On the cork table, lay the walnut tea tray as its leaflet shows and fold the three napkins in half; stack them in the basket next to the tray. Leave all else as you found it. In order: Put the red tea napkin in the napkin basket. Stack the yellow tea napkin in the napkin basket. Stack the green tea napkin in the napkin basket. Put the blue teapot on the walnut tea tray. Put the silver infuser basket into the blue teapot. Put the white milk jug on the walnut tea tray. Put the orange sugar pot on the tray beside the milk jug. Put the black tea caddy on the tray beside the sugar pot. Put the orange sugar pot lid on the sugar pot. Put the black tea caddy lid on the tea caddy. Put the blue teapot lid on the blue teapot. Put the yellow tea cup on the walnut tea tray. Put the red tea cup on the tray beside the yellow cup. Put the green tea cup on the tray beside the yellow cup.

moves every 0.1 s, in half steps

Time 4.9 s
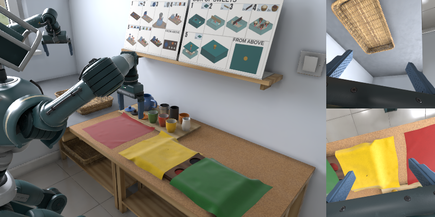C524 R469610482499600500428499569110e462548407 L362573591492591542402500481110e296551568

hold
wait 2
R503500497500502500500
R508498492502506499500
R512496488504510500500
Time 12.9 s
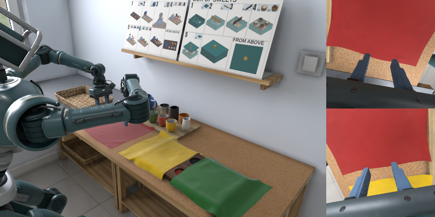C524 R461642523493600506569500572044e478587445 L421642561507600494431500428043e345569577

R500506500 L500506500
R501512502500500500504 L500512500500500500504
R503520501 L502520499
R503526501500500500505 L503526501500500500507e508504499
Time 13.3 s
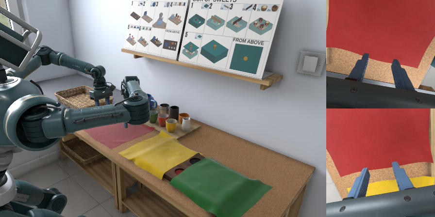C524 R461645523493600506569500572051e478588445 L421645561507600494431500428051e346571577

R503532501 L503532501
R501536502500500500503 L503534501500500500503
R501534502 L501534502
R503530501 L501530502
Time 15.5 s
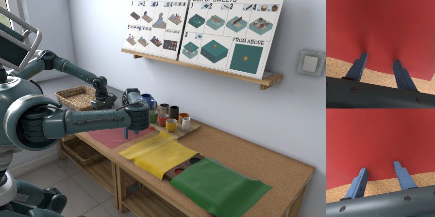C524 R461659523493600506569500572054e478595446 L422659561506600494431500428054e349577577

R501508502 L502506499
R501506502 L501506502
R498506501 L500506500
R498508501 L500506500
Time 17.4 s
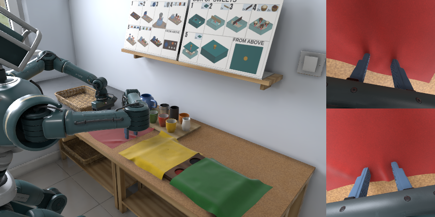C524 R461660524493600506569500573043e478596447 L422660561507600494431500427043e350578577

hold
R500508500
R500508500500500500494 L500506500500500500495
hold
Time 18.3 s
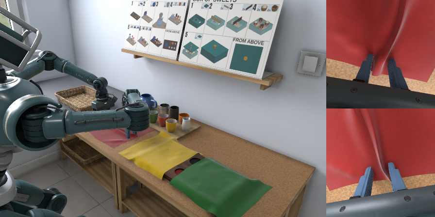C524 R461660524494600506569500573032e478596447 L422660561506600495431500428032e350577577

hold
R500508500500500500494 L500508500500500500495
hold
L497508499
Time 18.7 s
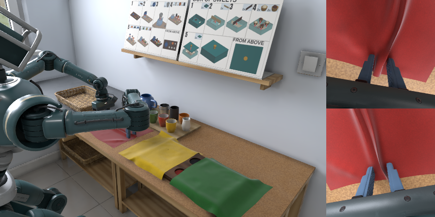C524 R461660524494600506569500573026e478596447 L422660561506600495431500427027e350578577

hold
R502508499500500500494 L497508499498500501494
hold
hold
hold
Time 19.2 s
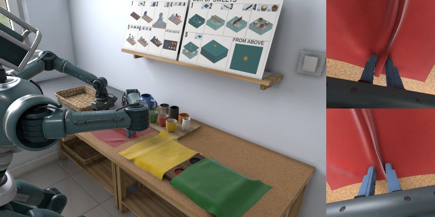C524 R461660524494600506569500573021e478596446 L422660561507600494431500427021e350578577

R502508499500500500494 L500508500500500500494
hold
hold
hold
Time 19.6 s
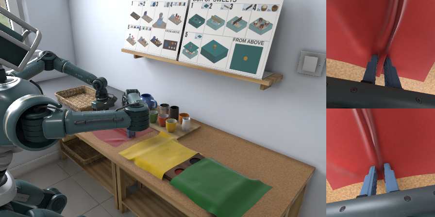C524 R461660524494600506569500573016e478596446 L422660561507600494431501427016e350578577

R500508500500500500494 L498506501499500503494
hold
L500508500500500500500
hold
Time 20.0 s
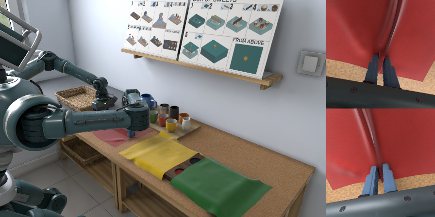C524 R461660524494600506569500573012e478596446 L422660561506600494431500427011e350578577

R500508500500500500495 L498508501500500500495
hold
hold
R499508498498500501503 L498506501
R499508498498500501495 L498506501498500501495
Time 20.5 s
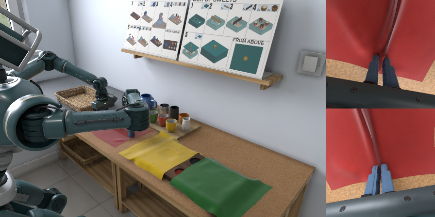C524 R461660524494600507569499572006e478596447 L422660561507600494431500428009e350578577

L500508500
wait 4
R498510496 L498506501
hold
hold
hold
R500502496 L498500501
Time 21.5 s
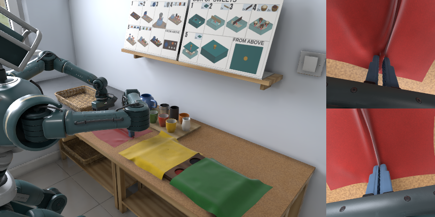C524 R461660524494600507569499572002e478596446 L422660561507600494431500428009e350578578

R498494496 L498492501
R499480498 L500478500
R500466500 L500466500
R502458499 L498460501
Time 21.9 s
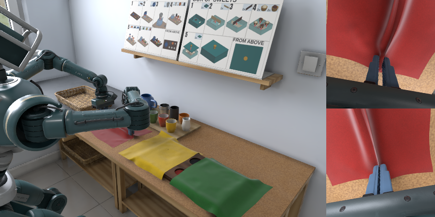C524 R461656524494600506569500573002e478594446 L422655561506600494431500427009e349576577

R502456499 L500456500
R500454500 L500454500
R499454498498500501500 L498454501501500502500
R500452500 L498454501
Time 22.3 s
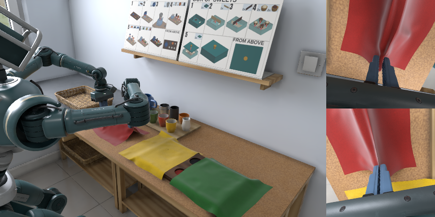C524 R461647524494600506569500572002e478590446 L422647561506600494431500427009e347571577

R500454500 L500454500
R500454500 L500454500
R500454500 L500454500e492474492
R502454499 L498454501
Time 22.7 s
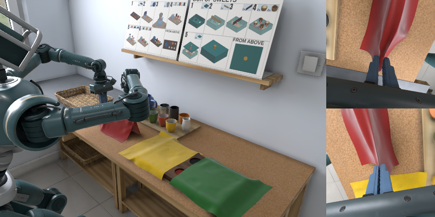C524 R461635524493600506569500572002e478585446 L422635561506600494431500427009e346566576

R501454497 L500454500
R500454500 L500454500
R500454500 L498454501
R500454500 L498454501
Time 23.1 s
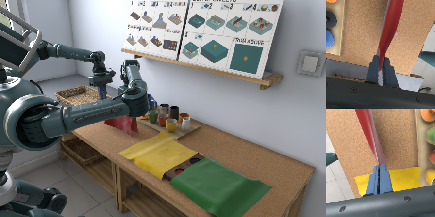C524 R461624524493600506569500572002e477581447 L422624561506600494431500427009e345562574

R500454500 L498456501
R501454497e493472505 L500454500
R501456497498500501500 L500454500
R500460500 L498460501
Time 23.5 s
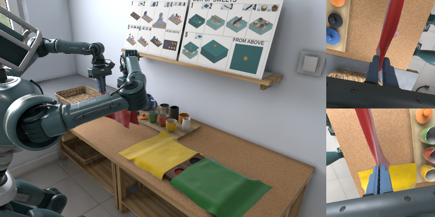C524 R461614523493600505569501572002e476576447 L422614561506600494431500427009e344559573

R500466500 L500466500
R500474500 L500474500
R502482499 L500482500
R502490499 L500492500
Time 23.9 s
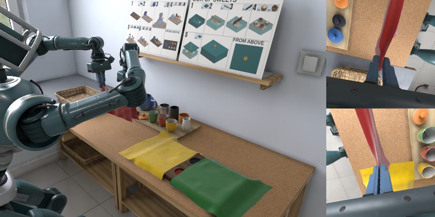C524 R461608524493600505569501572002e475573448 L422608561506600494431500427009e344557571

L500498500
hold
hold
hold
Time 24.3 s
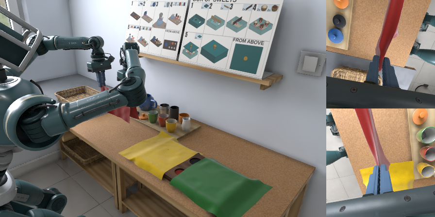C524 R462607524493600505569501572002e474573448 L422607561506600494431500427009e344557571

hold
hold
hold
hold
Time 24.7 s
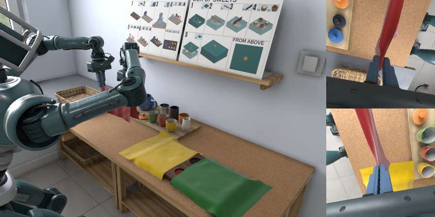C524 R462608524493600505569501572002e475573448 L422607561506600494431500427009e344557571

hold
hold
R500500500
hold
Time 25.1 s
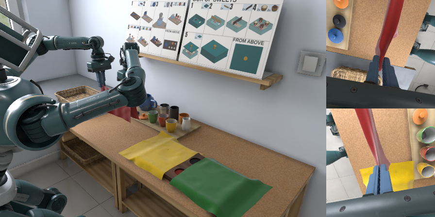C524 R462608524493600505569501572002e475573448 L422608561506600494431500427009e344557571

hold
B500501500
B500504500
B500507500
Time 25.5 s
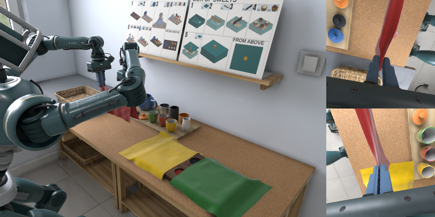C524 R461608524493600505569501572002e474573449 L421608561506600494431500427009e344557572

B500511500
B500515500
B500519500
B500522500
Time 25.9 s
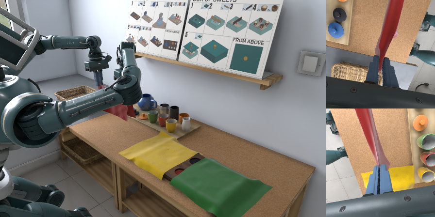C524 R457608528493600505569501572002e469573453 L418608565506600494431500427009e339557576

B501525500
B501528500
B500530500
B500532500
